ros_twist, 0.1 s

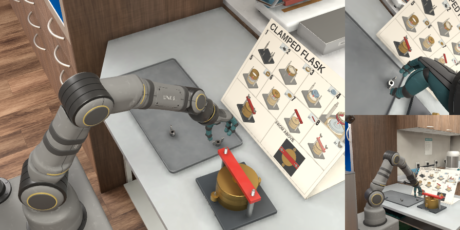R 551 30 52, 0 -1 -100, 100 0 0, 44, tips 12 11 105, 18 68 105, 3 68 106. Base. Camera 27 -698 1038, 32 62 -72, 89 -46 0

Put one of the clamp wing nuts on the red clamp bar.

twist: {linear: {x: 0.000, y: 0.000, z: 0.000}, angular: {x: 0.00, y: 0.00, z: 0.00}}
gripper: {position: 0.044}
thumb: {thumb_x: 0.000, thumb_y: 0.000, thumb_z: 0.000}
index: {index_x: 0.000, index_y: 0.000, index_z: 0.000}
middle: {middle_x: 0.000, middle_y: 0.000, middle_z: 0.000}
cmd_vel: {linear: {x: 0.000, y: 0.000}, angular: {z: 0.00}}
